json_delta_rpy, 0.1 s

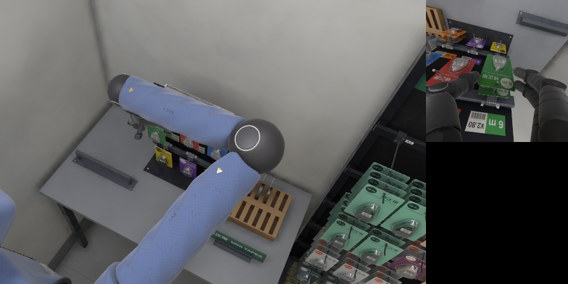R 740 -4 369, 38 1 -93, -15 99 -5, 70, tips 0 -47 176, 15 43 177, -15 48 178. Base. Camera 31 -493 1533, 53 20 -82, 45 -89 8

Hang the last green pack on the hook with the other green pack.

{"arm": {"position": {"x": 5.7, "y": -0.4, "z": -0.3}, "grip": 0.36}}
